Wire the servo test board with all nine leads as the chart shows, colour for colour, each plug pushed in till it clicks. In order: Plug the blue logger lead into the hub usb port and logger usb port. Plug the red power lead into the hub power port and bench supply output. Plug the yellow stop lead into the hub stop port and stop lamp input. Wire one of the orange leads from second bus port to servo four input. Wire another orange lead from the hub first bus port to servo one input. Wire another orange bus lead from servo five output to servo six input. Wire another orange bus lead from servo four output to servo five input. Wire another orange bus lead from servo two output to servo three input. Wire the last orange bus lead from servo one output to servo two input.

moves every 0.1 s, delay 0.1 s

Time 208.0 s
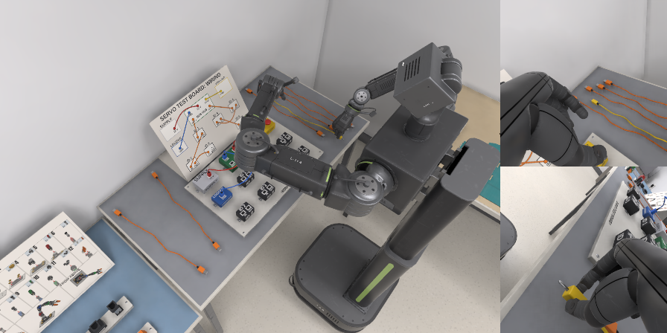C557 R594811493493600506433499426002t514528604i513548605m505538553r492534548l482534544e671724507 L527750494539591515536500407022t513484604i513437605m505463562r492467555l482467550e500701392

R487433506496499505500
R481434509495499506500
R476435511494499507500
R474436512494499508500
R472436513494499509500e491490506
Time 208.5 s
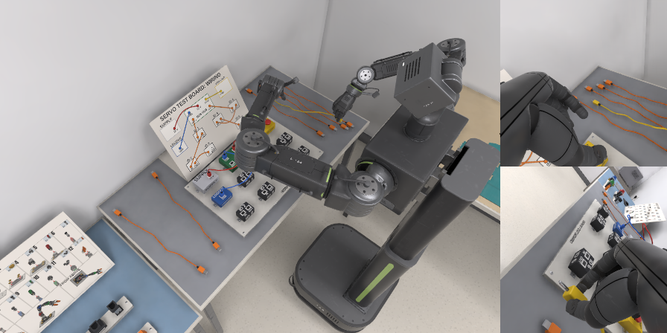C557 R588784495486599501434492426002t514529604i513548605m505538553r491535547l482535543e676716506 L527750494539591515536500407022t513484604i513437605m505463562r492467555l482467550e500701392

R472436513493498509500
R471436513493498509500
R471436513493498509500
R472437513494499509500 L502500500
R473438512494499509500 L504503503
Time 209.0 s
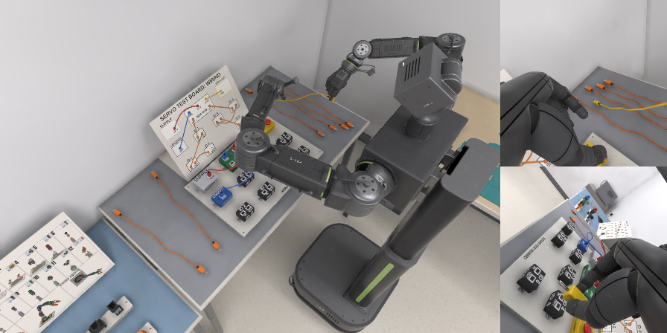C557 R577759501475596492437477426002t514529604i513548605m505538553r491535547l482535543e672712508 L527750494539591515536500407022t513484604i513437605m505463562r492467555l482467550e500701392

R478442510494499508500 L511509511
R484448507495499508500 L519516520e513506525
R491454503496499507500 L527523529
R497460500496500506500 L531526534
R501462498497500505500 L528523530500500500500
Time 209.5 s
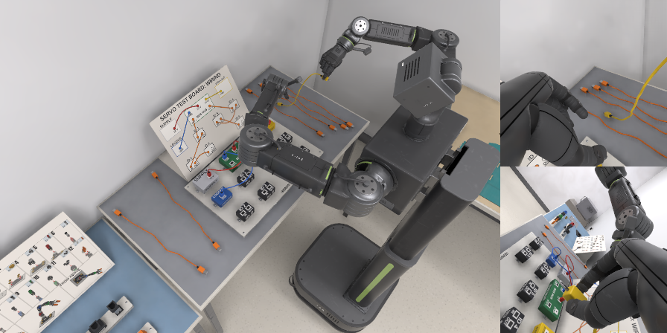C557 R568737505465592485441465427002t514529604i513548605m505538553r491535547l482535543e666711511 L532754500539591515536500407022t513484604i513437605m505463562r492467555l482467550e503703399

R502463498497500505500 L521517522
R502463497497499505500 L511509512
R501460497496499505500 L505504504
R502455496496499505500
R502448497495499506500
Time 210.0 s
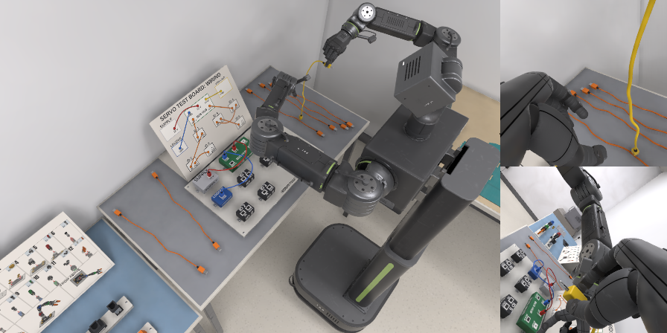C557 R568722505458589481444458428002t514529604i513548605m505538553r491535547l482535543e666709511 L539761509539591515536500407022t513484604i513437605m505463562r492467555l482467550e510708409

R503440496495499507500t501519494r500501500e494488502 Le501501502
R504435496494499508500
R504431496494499509500
R504430496494498509500
R503432496494498509500
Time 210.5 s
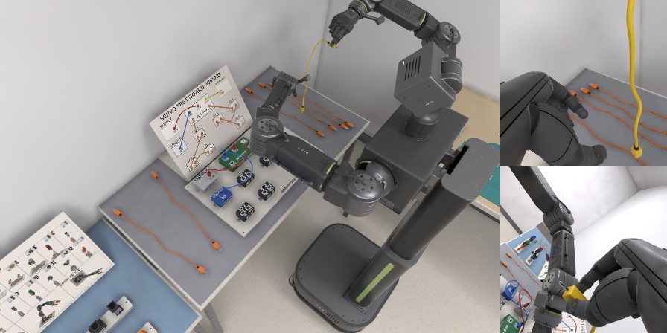C557 R569698504450583474450448431002t513528605i513548605m505538553r491536547l482535543e664704512 L540761509539591515536500407022t513484604i513437605m505463562r492467555l482467550e510708409

R503436496494499508500e483486504
R503448496495499507500e486487503
R502461496496500505500
R502477497
R501488498499500502500
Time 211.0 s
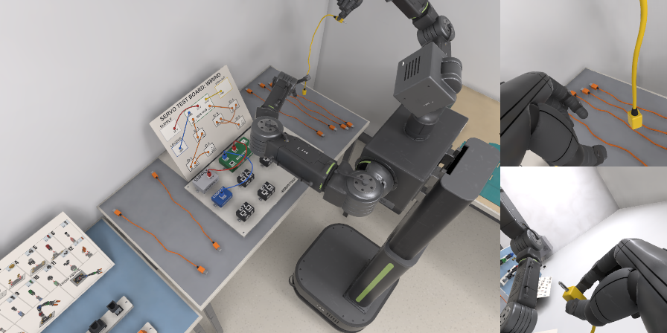C557 R570674503443575467457438434002t513528605i513548605m505538553r491536547l482535543e658699514 L539761509539591515536500407022t513484604i513437605m505463562r492467555l482467550e510708409

hold
hold
Rt501520492
hold
hold
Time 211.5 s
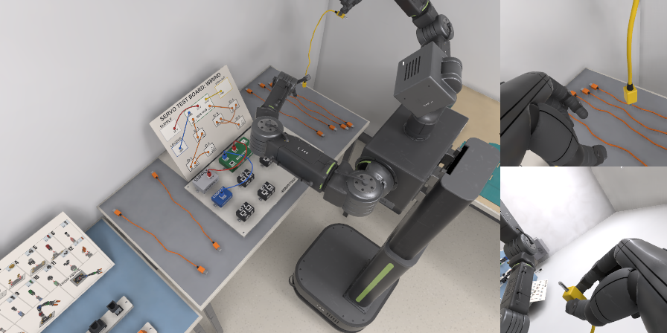C557 R570671503442574466458437435002t513528605i513548605m505538553r491536547l482535543e657699514 L539761509539591515536500407022t513484604i513437605m505463562r492467555l482467550e510708409

hold
R500500497
hold
hold
R500499497
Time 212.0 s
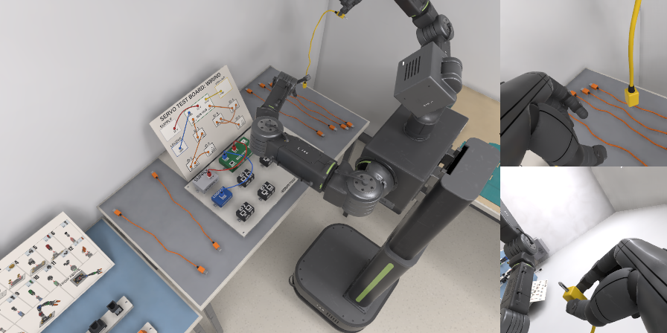C557 R570671503442574466458437435002t513529605i513548605m505538553r491536547l482535543e657699514 L539761509539591515536500407022t513484604i513437605m505463562r492467555l482467550e510708409

hold
hold
hold
hold
hold
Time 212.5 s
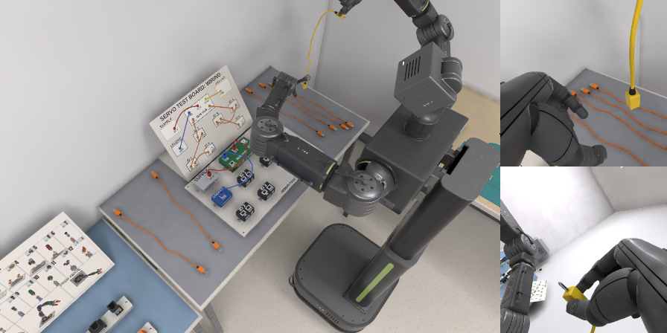C557 R570671503442574466458437435002t513529605i513548605m505538553r491536547l482535543e657699514 L539761509539591515536500407022t513484604i513437605m505463562r492467555l482467550e510708409

hold
hold
hold
hold
hold
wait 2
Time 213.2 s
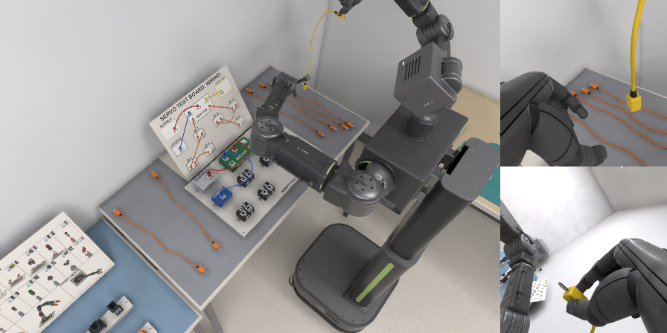C557 R570671503442574466458437435002t513529605i513548605m505538553r491536547l482535543e657699514 L539761509539591515536500407022t513484604i513437605m505463562r492467555l482467550e510708409

hold
L503499502500502499500t500498500i500502500
L507499507500504499500t500492499i500507499l501500500
L513500514500507499500t500499500i500501500
L517500519501508499500t500491499i501508499r500499500
L521500519501508499500t500503501i500498501
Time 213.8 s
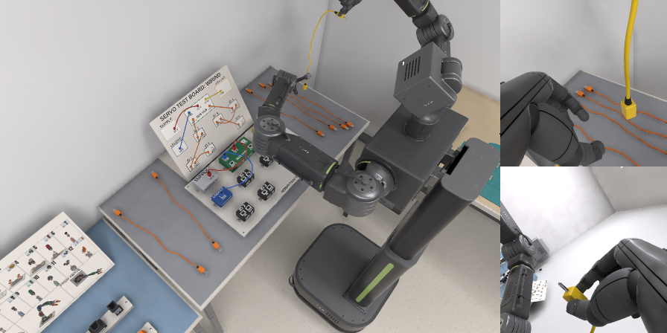C557 R570671503442574466458437435002t512529605i513548605m505538553r491536547l482535543e657699514 L542761512541590513531499405016t513480604i513440605m505463562r492467555l482467550e512709411

L522500516501506500500
L521500510e516512515
L520499506e512512509
L516499503e509512506
L512499501500500500500e508511506
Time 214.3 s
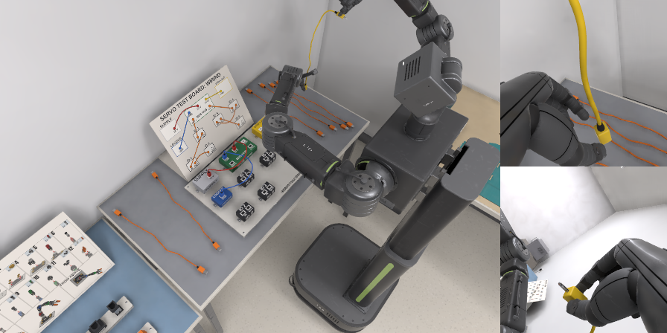C557 R570671503442574466458437435002t512529605i514548605m505538553r491536547l482535543e657699514 L550762518542590510525500403019t513483605i513439605m505463562r492466555l482467550e519713417

Le505507503
Rt503519492
hold
hold
hold
